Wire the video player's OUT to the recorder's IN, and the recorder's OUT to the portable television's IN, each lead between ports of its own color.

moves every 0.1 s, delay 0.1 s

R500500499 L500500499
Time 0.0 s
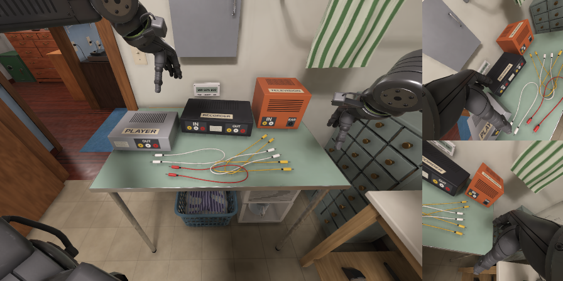C541 R583566337500600500535500594081t513490603i518589604m503590605r489590602l476588586e615522250 L473539357500600500465500406081t513510603i518411604m503410605r489410602l476412586e407504287 E521541

Lm500501500
Li498500500m500516499r500509501l500502501
Li496500500m500537488r500536496l502520506
Li496500500m501547468r502554473l505545497
Li497500500m502535463r502544457l506551473
Lr502520462l503532461
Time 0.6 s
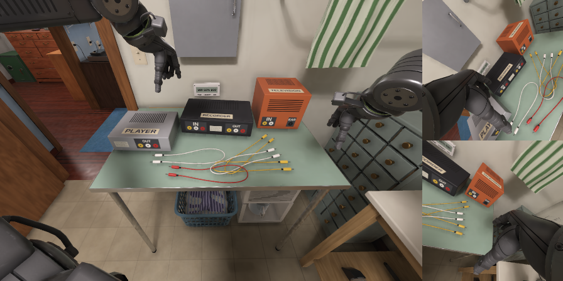C541 R583566337500600500535500594081t513490603i518589604m503590605r489590602l476588586e615522250 L473539357500600500465500406064t513510603i514411604m504455584r490458588l479447589e407504287 E521541

Ll502510471
Lm500501494l500500486
Lr500499496
Rm500499500 Lm500500497l500500497
Ri498500500m500484499r500491501l500498501
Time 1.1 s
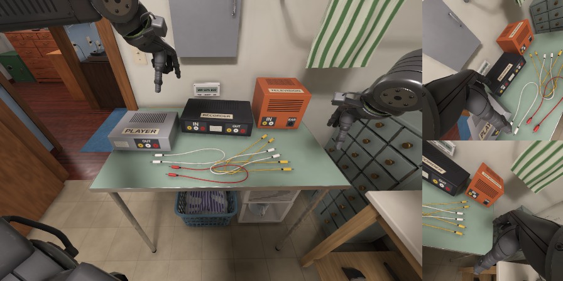C541 R583566337500600500535500594081t513490603i518589604m503590605r489590602l476588586e615522250 L473539357500600500465500406061t513511603i513411604m505464563r491466557l482468551e407504287 E521541

Ri496500500m500463488r500464495l502480506
Ri496500500m501453468r502446473l505455497
Ri497500500m502465463r502457456l506449473
Rl503468461
Rl502490471
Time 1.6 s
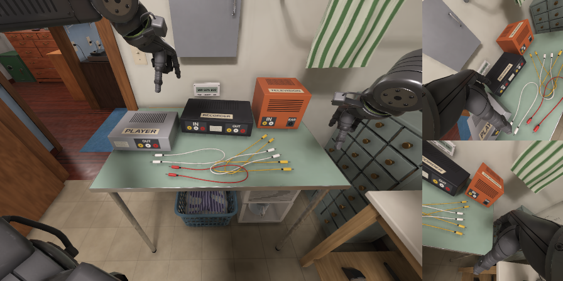C541 R583566337500600500535500594061t513490603i513589604m505538572r491534569l482535573e615522250 L473539357500600500465500406061t513511603i513411604m505464563r491466556l482467550e407504287 E521541

Rm500499494l500500486
Rr500501496l501500495
R498507498500499501500t500506501i500495501m500500497 L502501496t500494501i500505501
R495515497501498503500t500509500i500490498 L507501492t500491500i500510498
R490529496502496505500t500511495i500487493r500500499 L514501486t500488495i500513493
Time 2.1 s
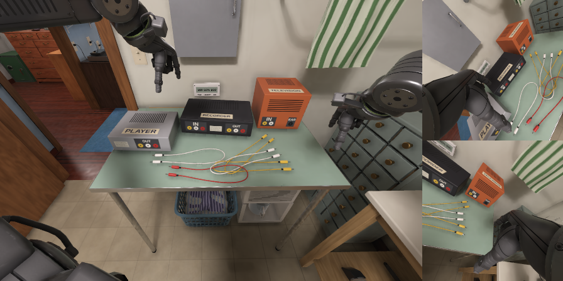C541 R583567337499600500534501594055t513493604i513585605m505536563r491534556l482533551e615522250 L473539357500600500465500406055t513507604i513415605m505464563r491466556l482467550e407504287 E521541

R487541495502494508500t500513488i500487486 L521501481t500487488i500514486
R484552495502492510500t500511487i500489489 L526500476t500489487i500511489
R481558494503491512500t500511491i500490494e511529499 L529500473t500489491i500510494
R480562494503491512500t501511496i501490499e510531500 L531500472t501489496i501510499e514488498
R478563493503490512500t501510499i501495500e508532501 L531501471t501490499i501505500e513491502
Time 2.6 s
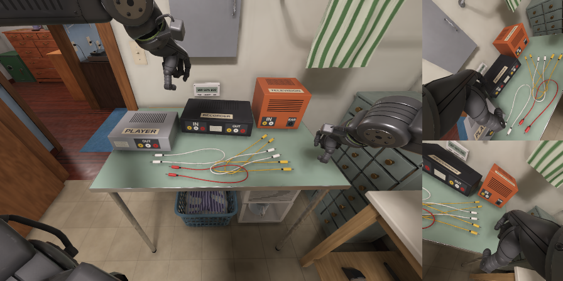C541 R576585335487599502525501597026t513512591i513565592m505536563r491534556l482533550e619531250 L483539349500600500465500406026t513488591i513435592m505464563r491466556l482467550e411500285 E521541

R479564493503490513500t501504500i501495500e507535502 L532501471t501496500i501505500e514492503
R479564494503490513500t500501500i500496500 L531501472i500503500e514494506
R480561494503491512500 L530501473t500501500i500503500e515494506
R481556494503492511500t500501500 L527501475t500499500e514495507
R484546495502493509500t500503500 L522501479e512496507
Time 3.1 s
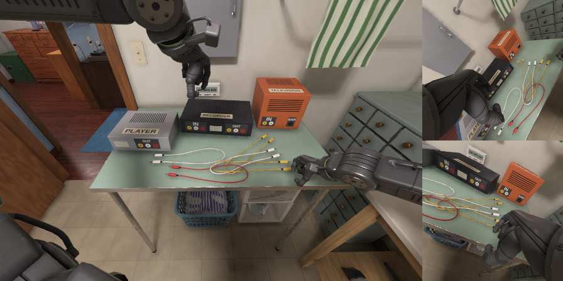C541 R567610333470595502512501599016t514518591i514558592m505536563r491534556l482533550e621545251 L496539338500600500466500406017t514482591i514442592m505464563r491466556l482467550e416496287 E521541

R488535496502495507500t500506498i501493497m500500499r500500498l500500499 L516501484t500493498i501508497m500500499r500500498l501500499e509498507
R493522497t500502500i500500499m500501500r500500499 L510501490t500498500i500501500m500499500r500500499l501500500e506500506
R496512498t501505499i501496499m500500499 L505501494t501495498i501504498m500500499l500500499
R498505499500499501500t500499501i499503502m500500501 Lt500501500i499496501m500500501r500500501l500500501
Rl500500501
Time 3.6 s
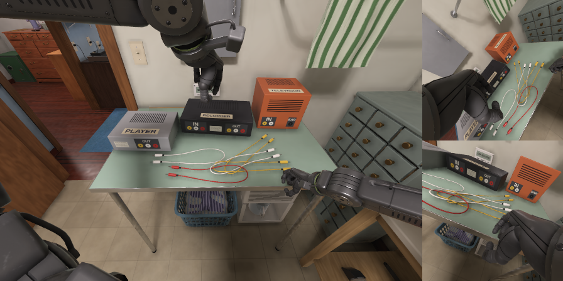C541 R563622332463593502506500600009t514523590i515554590m505537562r491534555l482533550e621554252 L501540333500600500465500406009t514477590i515446590m505463562r492466555l482467550e420495289 E521541

Ri499503501 Lt500502501
Rt500499500
R500500499
hold
L499501498
Ll500500499
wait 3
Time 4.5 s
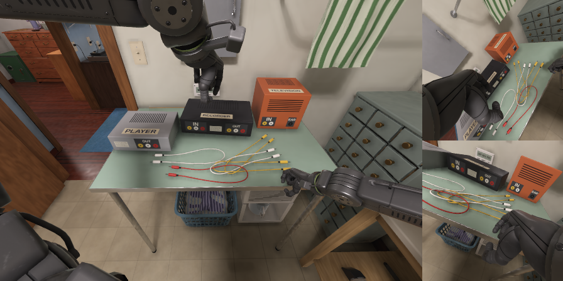C541 R563622332463593502505500600013t514521591i514557592m505536563r491534555l482533550e621554252 L501540333500600500465500406013t514478590i514443591m505464563r492466556l482467550e420495289 E521541

L497499500500500499500
L492496504500499497500
L484491509501498494500e484507494
R499500498 L475485515501497490500e474511489
L465481520501496486500e466517486
L457478524501496482500e458525484
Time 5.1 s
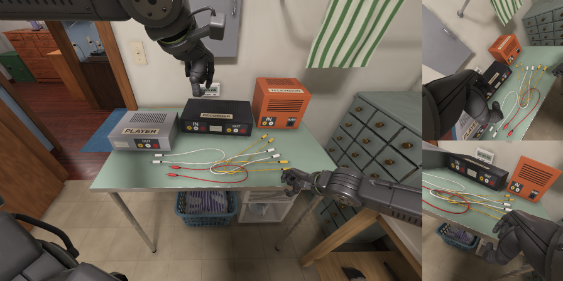C541 R563622332463593502505500600013t514521591i514557592m505536563r491534555l482533550e621554252 L496536337507600500468503405013t514478590i514443591m505464563r492466556l482467550e415497288 E521541

L448478527502496478500e452534483
L443479529502497474500e449545483
L439484530503498470500e449556485
L440490531504500466500e452569490
L446499531505503464500e459580497
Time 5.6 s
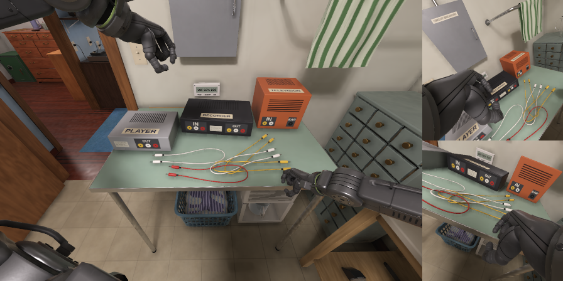C541 R563622332463593502505500600013t514521591i514557592m505536563r491534555l482533550e621554252 L475527348541591504475516404013t514478590i514443591m505464563r492466556l482467550e396512281 E521541

L457508532507505462500e470589506
L474516534508508461500e483594518
L496521536508510462500e501595531
L521528540509511465500e520592542
L546537546509510471500e539584553
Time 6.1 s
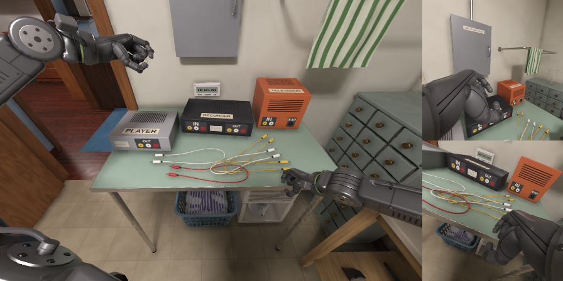C541 R563622332463593502505500600013t514521591i514557592m505536563r491534555l482533550e621554252 L463530362583556505480537409013t514478590i514443591m505464563r492466556l482467550e385548284 E521541

L571553553508508480500e557573560
L596571557508506493500e572559562
L618588552510504507500e583543560
L634598540514504519500e590527555
L641598521520505528500e593514547
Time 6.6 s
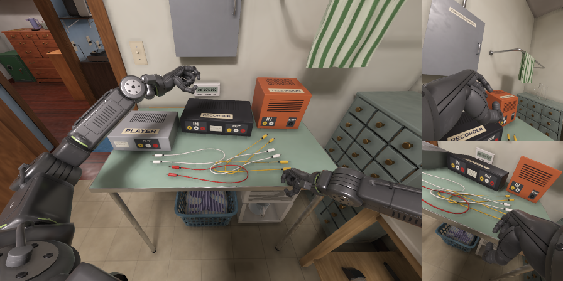C541 R563622332463593502506500600013t514521591i514557592m505536563r491534555l482533550e621553252 L496555385591541501478551417013t514478590i514443591m505464563r492466556l482467550e407578307 E521541

R500501499 L639591503526508534500e593501539
L630579489531511537500e591492530
L617565480536512537500e586484522
L601552477538513535500e580478515
L585539476539514532500e572476508
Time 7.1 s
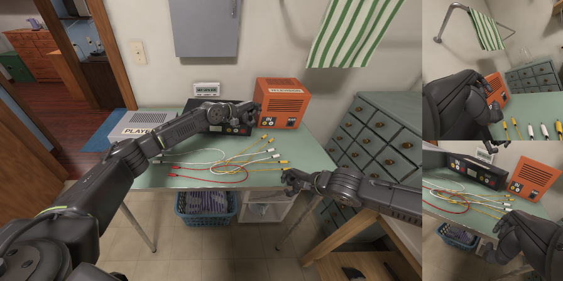C541 R563622332463593502506500600013t514521591i514557592m505536563r491534555l482533550e621553252 L549589385564575513442559445013t514478590i514443591m505464563r492466556l482467550e444580323 E521541

L569528479538514528500e563478502
L555519482535513524500e553480498
L542512486531510519500e543481497
L530507490525508515500e531484496
L519503493518506510500
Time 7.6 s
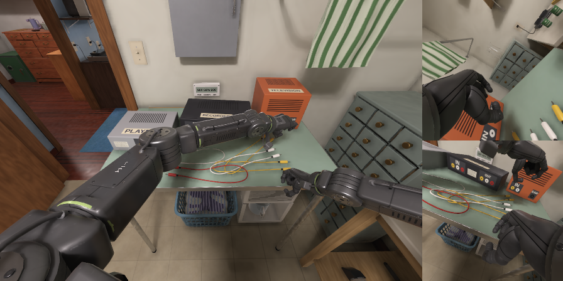C541 R563622332463593502505500600013t514521591i514557592m505536563r491534555l482533550e621553252 L575599379540581543415550486013t514478590i514443591m505464563r492466556l482467550e469571325 E521541

L510502496510504506500
hold
hold
hold
hold
B501503501
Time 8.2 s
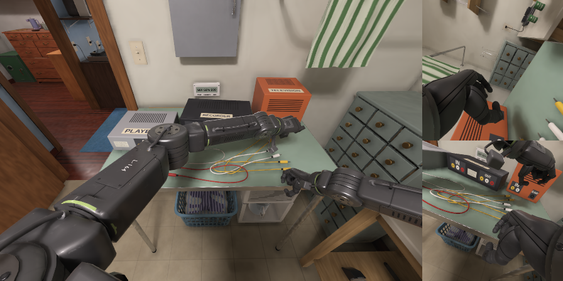C541 R563622332463593502505500600013t514521591i514557592m505536563r491534555l482533550e621553252 L579600379537578551411545496013t514478590i514443591m505464563r492466556l482467550e475568325 E521541

B503510504
B506521509
B509532514
B512543519
B514551522
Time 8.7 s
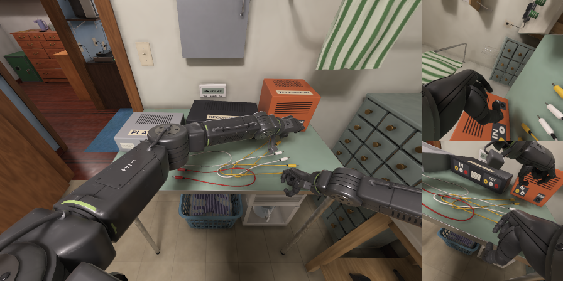C541 R563622332462593502505500600013t514521591i514557592m505536563r491534555l482533550e620554253 L578600379536578551411545496013t514478590i514443591m505464563r492466556l482467550e474568325 E521541

B516556524
B517560526
B517563528
B517563528
B517561526
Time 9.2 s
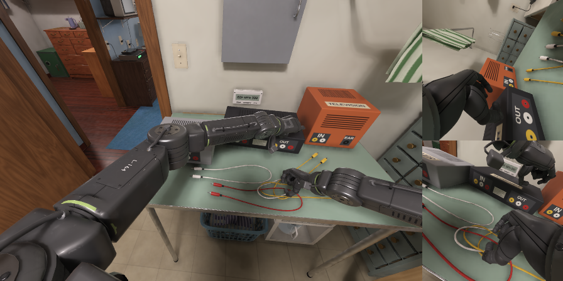C541 R563622332462593502505500600013t514521591i514557592m505536563r491534555l482533550e620553252 L579600379537578551411545496013t514478590i514443591m505464563r492466556l482467550e475568325 E521541

B516557524
L501500498 B514550522
B512542519
B509533515
B506523510
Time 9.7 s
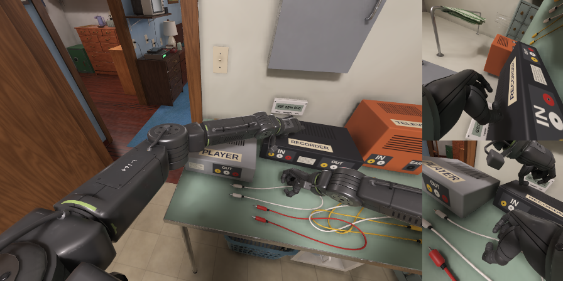C541 R563622332463593502505500600013t514521591i514557592m505536563r491534555l482533550e621553252 L579600378537578551411545496013t514478590i514443591m505464563r492466556l482467550e476568324 E521541

B503512505
hold
hold
hold
hold
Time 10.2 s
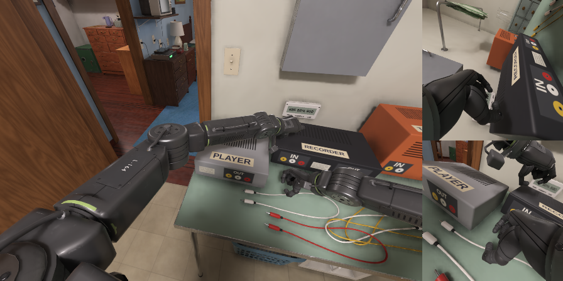C541 R563622332463593502505500600013t514521591i514557592m505536563r491534555l482533550e620553252 L579600378537578551411545496013t514478590i514443591m505464563r492466556l482467550e475568325 E521541

hold
hold
hold
E497501
E479509
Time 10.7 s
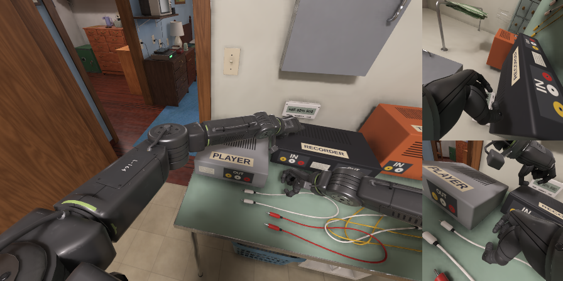C541 R563622332463593502505500600013t514521591i514557592m505536563r491534555l482533550e621553252 L579600379537578551411545496013t514478590i514443591m505464563r492466556l482467550e475568325 E521541

E451521
E427532
E423534
E441526
hold
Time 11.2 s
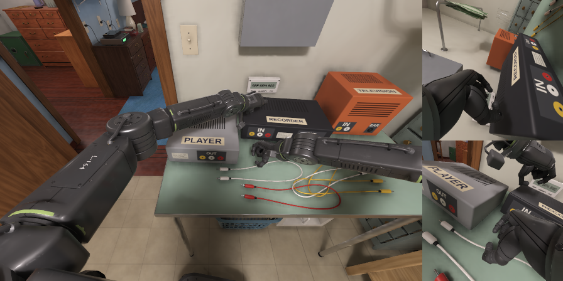C547 R536620345463593492480500598013t514521591i514557592m505536563r491534555l482533550e611551282 L539597394523578558415545474013t514478590i514443591m505464563r492466556l482467550e452565316 E507547

hold
hold
hold
hold
hold
R496505497
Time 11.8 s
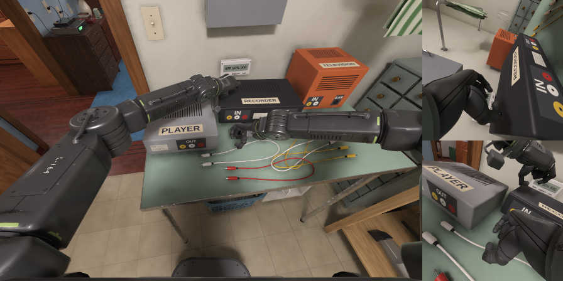C550 R522619349464593488469500595013t514521591i514557592m505536563r491534555l482533550e604550295 L520596398516578561418545464013t514478590i514443591m505464563r492466556l482467550e443564311 E500550

R492510496500501500500
R487517493500503500500
R484523492500504500500
R483526492
R485526493
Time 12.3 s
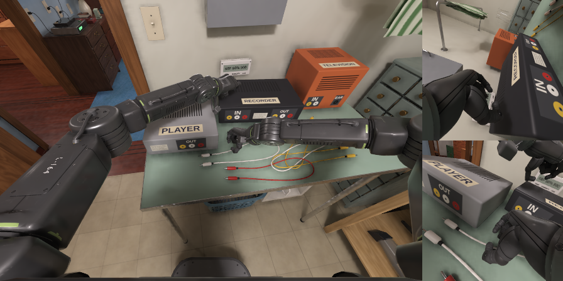C550 R518624347464593489472501596013t514521591i514557592m505536563r491534555l482533550e603555297 L520596398516578561418545464013t514478590i514443591m505464563r492466556l482467550e443564311 E500550

R488521495
R492515496
R496509498
hold
hold
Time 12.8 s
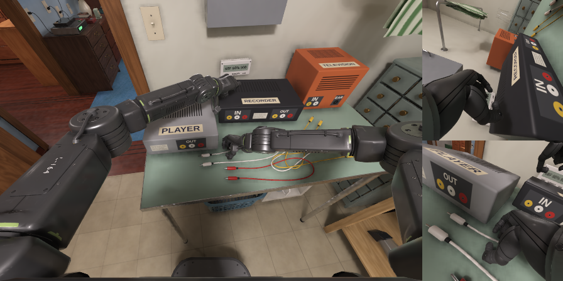C550 R514631346464593489473500596013t514521591i514557592m505536563r491534555l482533550e600562298 L520596398516578561418545464013t514478590i514443591m505464563r492466556l482467550e443564311 E500550

hold
Rt501505500i501495500
hold
Ri500495500
Rt500502500i500495500
Ri500495500
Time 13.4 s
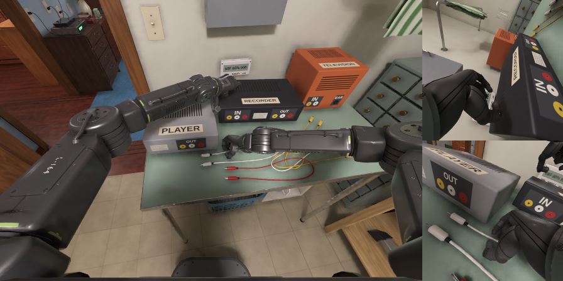C550 R514631346464593489473500596006t515526590i515552592m505536563r491534555l482533550e600562298 L520596398516578561418545464013t514478590i514443591m505464563r492466556l482467550e443564311 E500550

Rt500502500i501495500
Rt500502500i501495500
Rt500503500i501495500
Rt499504500i500495500
Rt499504500
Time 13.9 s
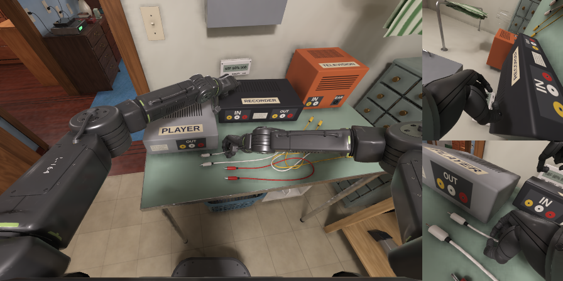C550 R514631346464593489473500596000t515529590i516545592m505536563r491534555l482533550e600562298 L520596398516578561418545464013t514478590i514443591m505464563r492466556l482467550e443564311 E500550

Rt499504500i500495499
Rt500504500i501495498
Rt500505500i501497499
Rt500504498i501495497m500500499l500500499
R499502499t501508495i502492494m500500497r500500498l501500498
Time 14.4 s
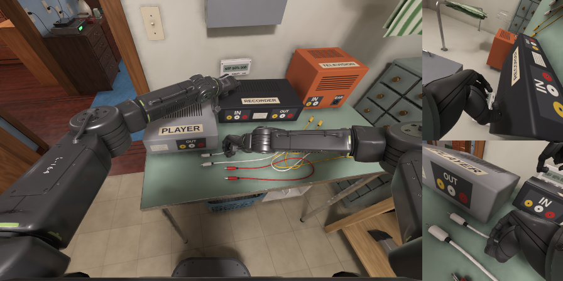C550 R514631346464593489473500596000t515531591i516543593m505536563r491534555l482533550e600562298 L520596398516578561418545464013t514478590i514443591m505464563r492466556l482467550e443564311 E500550

Rt501511493i502488491
Rm500500497r500500498l501500498
Rm500500497r500500498l501500498
Rr500500498
Rm500500497r500500498l500500498
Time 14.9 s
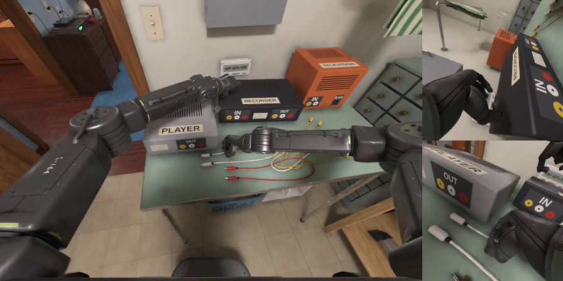C550 R514631346464593489473500596000t515531590i516543592m505537558r492534552l483533547e599562298 L520596398516578561418545464013t514478590i514443591m505464563r492466556l482467550e443564311 E500550

Rr500500498l500500498
Rm500500497r500500498
R500501499r500500498l500500498
R505500500m500500498r500501498l500501498
R510499501m500501498
R519498503r500501499e510490494
R525498504t500508496i501492495r500501499l500501499e512489492
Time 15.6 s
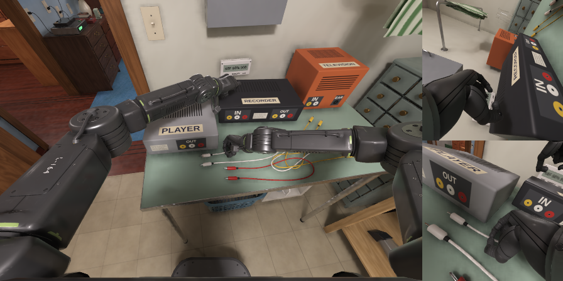C550 R516631346464593489473500596000t515531591i516543592m505537554r492534549l482533544e600562298 L520596398516578561418545464013t514478590i514443591m505464563r492466556l482467550e443564311 E500550

R530499506501500500500t500505498i501494497e514489490
R533500506i501494496e516488488
R532500506r500501499l500501500
R529500505
R522500504
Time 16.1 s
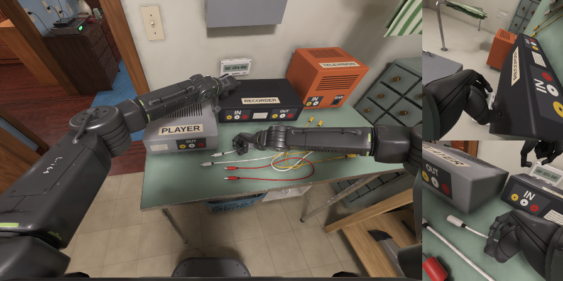C550 R527630349464593490473500596000t516531591i519542592m505538553r492535547l482535543e606557294 L520596398516578561418545464013t514478590i514443591m505464563r492466556l482467550e443564311 E500550

R516500503m500500501
hold
hold
Rr499500500
hold
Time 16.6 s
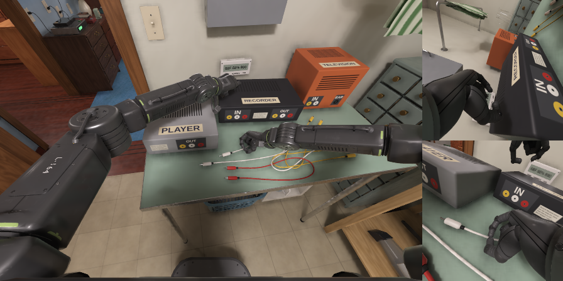C550 R534630350464593490473500596000t516531591i519542592m505538554r492536547l482535543e608555292 L520596398516578561418545464013t514478590i514443591m505464563r492466556l482467550e443564311 E500550

hold
hold
hold
R499501498
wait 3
Rt499504498i498496497r500500501l500499501
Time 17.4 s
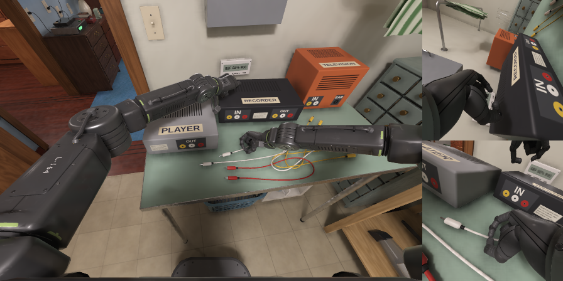C550 R534630350464593490473500596000t516531591i519542592m505538554r491536547l482535543e608555292 L520596398516578561418545464013t514478590i514443591m505464563r492466556l482467550e443564311 E500550

Rt498499499i497502499m500499504r500500503
Rt498493500i496512499m500500505r501498507l500499504
Rt499491500i497514500m500500505r500499505l501498506
Ri497512500m500500505r500500502
Rr500500502
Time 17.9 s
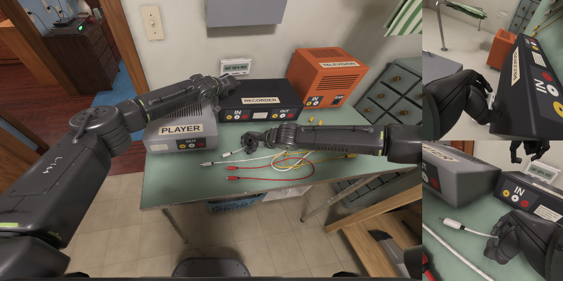C550 R534630350464593490473500596007t514525591i516552591m505537558r492534553l482533547e608555292 L520596398516578561418545464013t514478590i514443591m505464563r492466556l482467550e443564311 E500550

Rr500499502
Rm500500501
hold
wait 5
R498497499
R496492498
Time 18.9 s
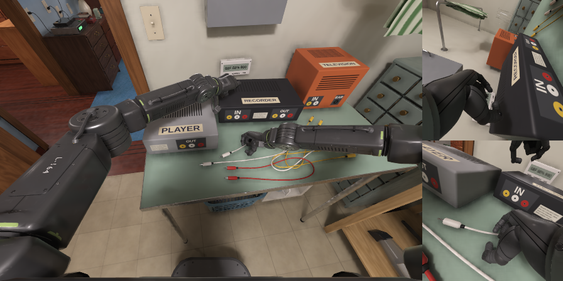C550 R534630350464593490473500596013t514522591i514558591m505537562r491534555l482532550e608555292 L520596398516578561418545464013t514478590i514443591m505464563r492466556l482467550e443564311 E500550

R490486496499499500500
R484481493498498499500
R478481490495496499500
R474485488493494498500e483480515
R474491488493494498500e482482516
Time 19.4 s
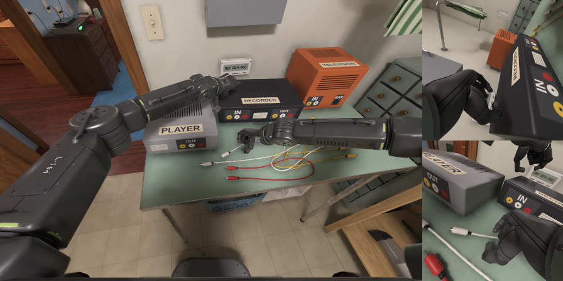C550 R528624348465593486470503595013t514522591i514558591m505537562r491534555l482532550e607551293 L520596398516578561418545464013t514478590i514443591m505464563r492466556l482467550e443564311 E500550

R479495490494495498500
R486497493496496498500
R492499495
R496499498499499500500
R498500498
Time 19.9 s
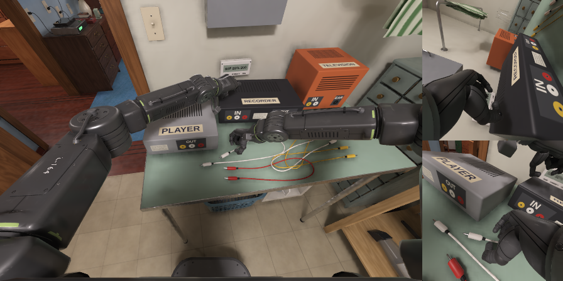C550 R522622344469592478465510593013t514522591i514558591m505537562r491534555l482532550e602547297 L520597398516578561418545464013t514478590i514443591m505464563r492466556l482467550e443565311 E500550

hold
hold
R498502498501497500500
R495503498502495501500
R491505497504491502500
R489507496505488502500
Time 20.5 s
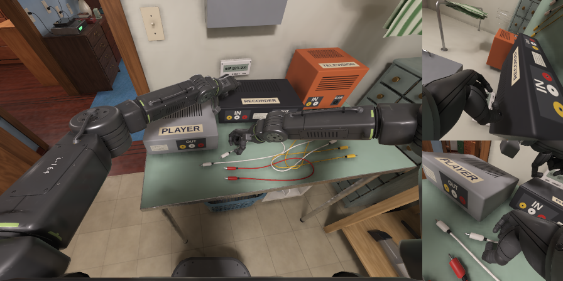C550 R521623344469592477462510592013t514522591i514558591m505537562r491534555l482532550e601547298 L520597398516578561418545464013t514478590i514443591m505464563r492466556l482467550e443565311 E500550

R489508496506486503500
R489510496507486503500
R490514496505489502500
R490517496
R493516496501497501500
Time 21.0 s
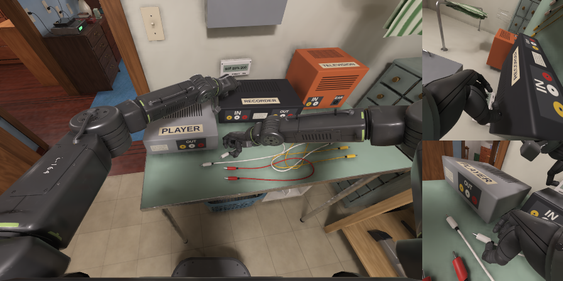C550 R517626343469593479447501585013t514522591i514558591m505537562r491534555l482532550e599549300 L520597398516578561418545464013t514478590i514443591m505464563r492466556l482467550e443565311 E500550

R496513497
R498508498
hold
hold
hold
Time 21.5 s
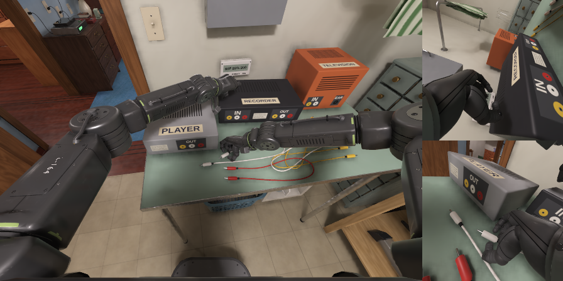C550 R515631342469593479444500583013t514522591i514558591m505537562r491534555l482532550e598552301 L520597398516578561418545464013t514478590i514443591m505464563r492466556l482467550e443565311 E500550

R500501499
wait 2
Rt500503500i500497500
Rt500505500i501495500
hold
Ri501495500
Ri500495500
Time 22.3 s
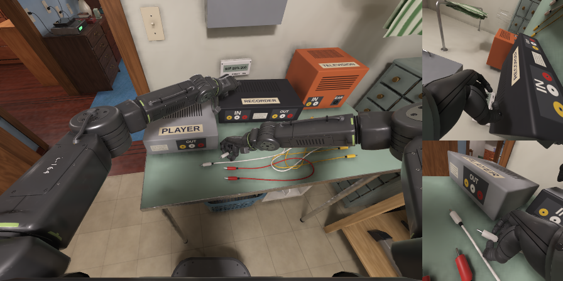C550 R515631342469593479444500583006t515526591i515553591m505537562r491534555l482532550e598552300 L520597398516578561418545464013t514478590i514443591m505464563r492466556l482467550e443565311 E500550

Rt500501500i500495500
Rt500502500i500495500
Rt500500499i500498499
Rt501507495i502493495m500500498r500500499l500501499
Rt502513492i503488491m500500497r500500497l501500498
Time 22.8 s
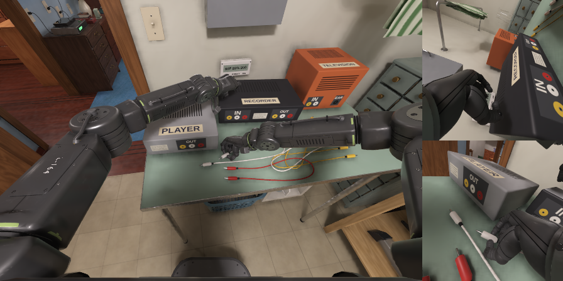C550 R515631342469593479444500583004t514526591i515549592m505537562r491534555l482532550e598552300 L520597398516578561418545464013t514478590i514443591m505464563r492466556l482467550e443565311 E500550

Rt502515492i503487491
Rt502515493i503486492m500500497l501500498
Rr500500498l501500498
Rm500500497r500500498
Rr500500498l500500498
hold
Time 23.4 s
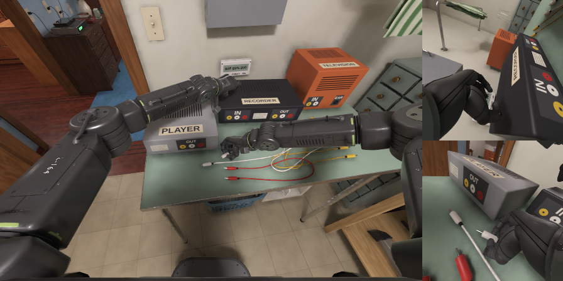C550 R515631342469593479444500583001t515528590i515548591m505537557r492533551l483533546e598553300 L520597398516578561418545464013t514478590i514443591m505464563r492466556l482467550e443565311 E500550

Rm500500498r500500498l500500498
R500495501
R502486503 L500501498
R504480507499502500500m500501498r500501499l500501499 L500502498
R507480512497507502500e506493496
R509484515493512503500e505497496 L500503498
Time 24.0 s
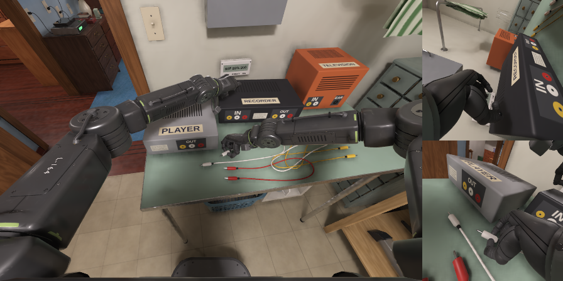C550 R516627344469593479445500583001t515528590i515548591m505537554r492533549l482533544e598550300 L520597398516578561418545464013t514478590i514443591m505464563r492466556l482467550e443565310 E500550

R511489518491516504500 L500503498
R512493519489519505500i503485491r500501499l500501499 L500504498
R513495521489521506500 L500504498
R514496522489521506500 L500504498
R514497522489521505500 L500504498
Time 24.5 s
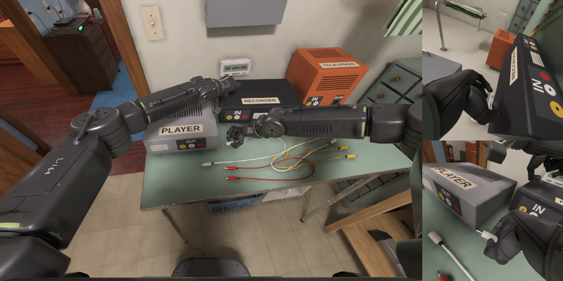C550 R520622351459588476464509593002t515528590i516548591m505538553r492535547l482534543e600549299 L520598398516578561418545464013t514478590i514443591m505464563r492466556l482467550e443565310 E500550

R513498520489521505500t502515492r499501499 L500504499
R510499516489521505500 L500504499
R507500511488521506500e497497502 L500504499
R505500508488521506500e497495502 L500504498
R505500505489521505500e497493502 L500504498
